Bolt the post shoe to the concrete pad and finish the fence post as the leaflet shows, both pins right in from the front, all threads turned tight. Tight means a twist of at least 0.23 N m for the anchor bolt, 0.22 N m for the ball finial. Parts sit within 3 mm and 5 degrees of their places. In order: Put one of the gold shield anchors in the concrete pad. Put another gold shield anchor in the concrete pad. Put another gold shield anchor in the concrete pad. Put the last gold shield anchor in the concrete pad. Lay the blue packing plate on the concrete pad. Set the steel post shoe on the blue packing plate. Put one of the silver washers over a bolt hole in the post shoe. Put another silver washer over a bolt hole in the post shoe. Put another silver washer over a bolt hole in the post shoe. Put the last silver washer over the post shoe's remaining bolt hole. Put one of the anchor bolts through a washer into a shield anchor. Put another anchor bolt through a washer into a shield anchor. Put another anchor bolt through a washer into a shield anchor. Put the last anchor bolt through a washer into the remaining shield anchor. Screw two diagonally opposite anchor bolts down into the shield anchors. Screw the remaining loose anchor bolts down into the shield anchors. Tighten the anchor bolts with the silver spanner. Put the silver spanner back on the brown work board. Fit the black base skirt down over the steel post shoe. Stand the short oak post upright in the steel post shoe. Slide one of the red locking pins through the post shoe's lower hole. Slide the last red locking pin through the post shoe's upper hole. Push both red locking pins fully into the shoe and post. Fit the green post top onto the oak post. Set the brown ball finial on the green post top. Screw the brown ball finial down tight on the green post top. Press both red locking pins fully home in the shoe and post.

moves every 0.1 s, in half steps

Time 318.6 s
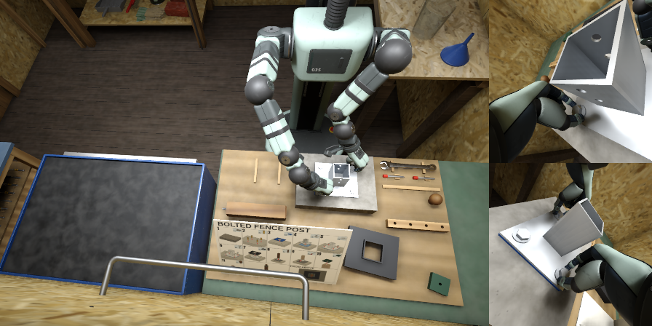C566 R548759330501600500599499486007t512525605i513553606m505537563r492534556e495677387 L581760351499600500424499565007t512475605i513447606m505464563r492467555e587655392

Rt501508497i501492497m500500499r500500499 Lt501495499i501504499
Rt502514495i503486494m500500497r500500497 Lt501490497i501509497m500500498r500499498
Rt502517494i503483493 Lt502485494i502514494m500500497r500500497
Rm500500497r500500498 Lt502484495
R500498503500508500500i502484494m500500497r500500498 L500498503498506499500t502483495i502515495m500500497r500500498
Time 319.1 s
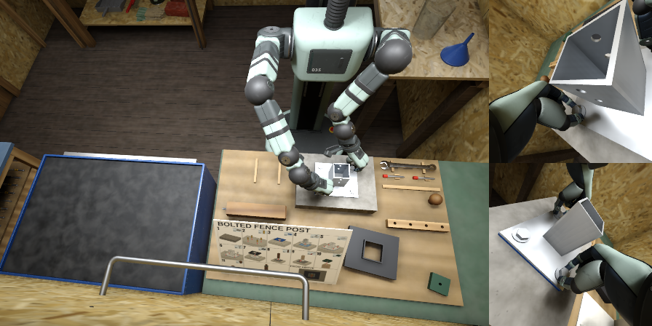C566 R548760330501600500599499486005t512527604i513551605m505537560r492534553e495677387 L581760351499600500424499565005t512474604i513449605m505463560r492466553e587655391

R500498503499546502500r500500498 L502498501498546499500i502514495r500500498
R500498503499586502500m500500497r500500498 L502498501500588500500m500500497r500500498
R502498504499602502500e485472514 L503498503499602502500t502483494i502515494r500500498
R502498501500604500500m500500497r500500498 L503500503499604502500t502482494i503516494m500500497r500500498
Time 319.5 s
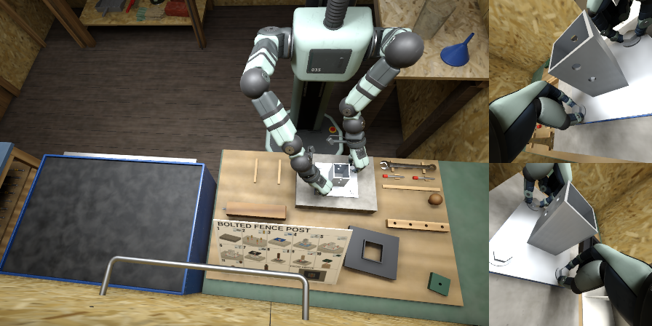C566 R548760330500600500578500437004t512527604i513551605m505537556r492534551e492671390 L581760351500600500469500595005t513473605i513449605m505463557r492466550e595650392

R502498501498598499500 L502500501500598500500r500499498e582480500
R502498501497592500500 L502500501500592500500t500483494m500500498r500499498e559482508
R502496501499572502500t501509497i501491497 L500498503499570502500t499490497i501509497r500500499e541492504
R502498501499534502500t500501500i500499500m500500501r500500501 L500498503499534502500t500499500i500501500m500500501r500501501
